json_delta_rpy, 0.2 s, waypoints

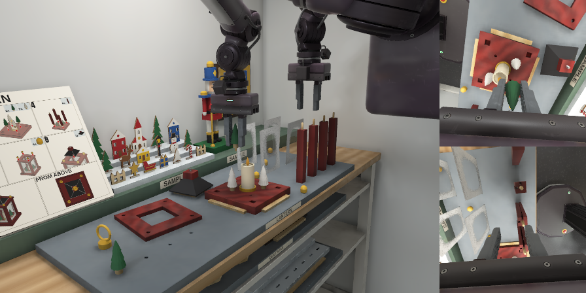R 409 -241 227, -1 0 -100, -100 0 1, 40. L 472 22 167, -1 1 -100, 98 20 -1, 24. Base. Camera -82 719 391, 64 -73 -26, -76 -65 -3

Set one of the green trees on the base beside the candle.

{"right": {"position": {"x": 0.0, "y": -0.4, "z": 0.0}, "rotation": {"roll": 0.1, "pitch": 0.0, "yaw": 0.0}}, "left": {"position": {"x": 4.1, "y": -37.7, "z": -15.6}, "rotation": {"roll": -0.4, "pitch": -0.2, "yaw": 2.7}, "grip": 0.18}}
